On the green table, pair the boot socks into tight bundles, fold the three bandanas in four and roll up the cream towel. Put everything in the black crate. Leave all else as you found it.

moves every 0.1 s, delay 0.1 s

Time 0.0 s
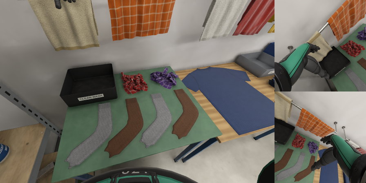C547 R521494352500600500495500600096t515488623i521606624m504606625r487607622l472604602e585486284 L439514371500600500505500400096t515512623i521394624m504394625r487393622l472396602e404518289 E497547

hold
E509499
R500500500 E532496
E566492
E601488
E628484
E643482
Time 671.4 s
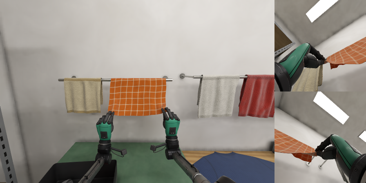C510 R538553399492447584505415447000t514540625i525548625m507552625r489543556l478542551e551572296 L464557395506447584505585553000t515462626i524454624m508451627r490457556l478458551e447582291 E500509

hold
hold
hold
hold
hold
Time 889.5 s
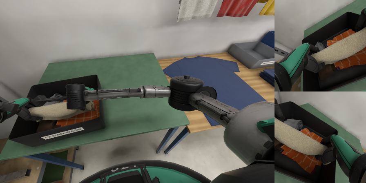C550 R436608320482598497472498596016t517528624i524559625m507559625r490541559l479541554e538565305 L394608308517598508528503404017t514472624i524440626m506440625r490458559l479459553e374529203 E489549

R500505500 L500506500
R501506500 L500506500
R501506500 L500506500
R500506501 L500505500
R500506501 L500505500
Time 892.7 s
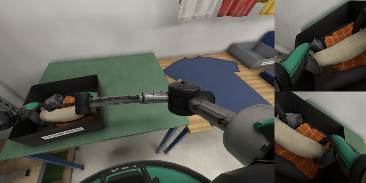C550 R435620323482598498472497596066t515505626i524586627m507586627r491540563l479539557e537569303 L393620311517598508527503404068t515495626i524411627m507412627r490459562l479460556e373533211 E489549

R500497500 L500496500i500495499r500500502l500500502
R500497500l500500501 L500497500r500500502
R500497500l500500501 L501497500r500500502l500500501
R500497500 L500497500l500500501
L500497500r500501501
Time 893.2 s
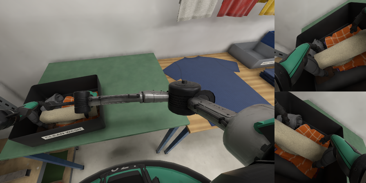C550 R436619323482598498472497596086t515496625i523597626m507597625r491540566l479539559e538568303 L393619311517598508527503404086t515503624i524402626m507402626r490459565l479461559e373533210 E489549

R500498500 L500498500
hold
R500498500 L500499500
L500498500
R500498500
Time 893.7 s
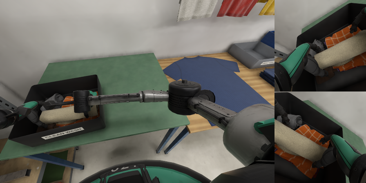C550 R435618323482598498472497596086t515496625i523597626m507597625r491540566l479539559e538568303 L393618311517598508527503404086t515503624i524402626m507402626r490460566l479461560e373533210 E489549

L500498500
R500498500
L500498500
R500498500
L500498500
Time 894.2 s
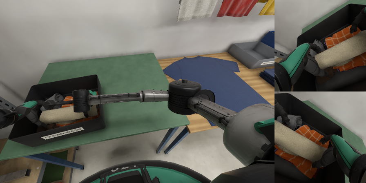C550 R435618323482598498472497596086t515496625i523597626m507597625r491540566l479539559e538568304 L393617311517598508527503404086t515503624i524402626m507402626r490460566l479461560e373532210 E489549

R500498500
R500498500 L500498500
R500497500 L500497500
R500496499 L500496500
R501495499e501495503 L501495500
